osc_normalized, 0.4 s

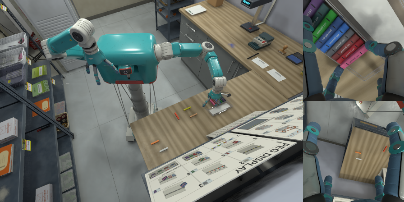R 353 -24 502, 0 0 -100, 0 100 0, 126, tips 0 -73 123, 72 0 123, 0 72 123, -72 0 123. L 204 633 23, 6 3 -100, 87 48 7, 56, tips 0 34 123, 83 0 119, 0 -35 123, -80 0 119. Base. Camera 873 300 1027, -55 -11 -83, -7 99 -8

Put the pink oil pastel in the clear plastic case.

[0.000, 0.000, 0.000, 0.000, 0.000, 0.000, -1.00, 0.000, 0.000, 0.000, 0.000, 0.000, 0.000, 0.000, 0.000, 0.000, 0.000, 0.000, 0.000, 0.008, 0.000, -0.004, -0.033, 0.059, 0.002, 0.08, 0.000, 0.046, 0.009, 0.000, 0.000, 0.000, 0.000, -0.059, 0.010, 0.000, 0.000, 0.000, 0.000, 0.000, 0.000]
